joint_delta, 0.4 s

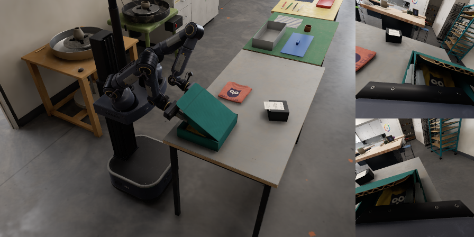R joints -14 52 2 138 -155 84 173, 479 -126 142, 95 -6 -31, -12 -98 -18, 3. L joints -4 54 14 136 -159 87 163, 484 111 140, 95 2 -31, 8 -98 18, 3. Torso joints 533. Base. Camera 1093 -1230 1221, -40 65 -65, 87 49 -4

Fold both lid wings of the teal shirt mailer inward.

R503499498500491497499527 L499497501499503494495502 B500500500
